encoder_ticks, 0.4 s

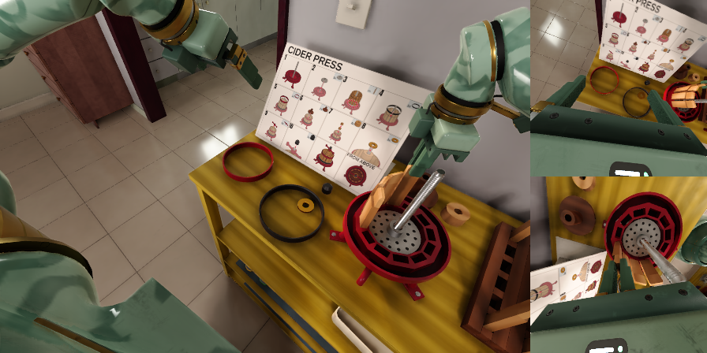R joints 95 5 -77 64 -142 122 84, 568 -14 994, 1 0 -100, -93 -36 -1, 7. L joints 101 80 -65 134 -135 103 21, 456 329 1131, 63 0 -77, -1 -100 0, 110. Torso joints 299. Base. Camera 147 44 1331, 55 37 -75, 55 -83 0
3126,2104,1167,2773,432,3441,3004,7,3194,2955,1303,3576,510,3220,2291,110,299,0,0,2048

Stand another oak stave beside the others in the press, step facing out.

3103,2107,1167,2777,427,3420,3015,0,3194,2955,1303,3576,510,3220,2291,110,299,0,0,2048
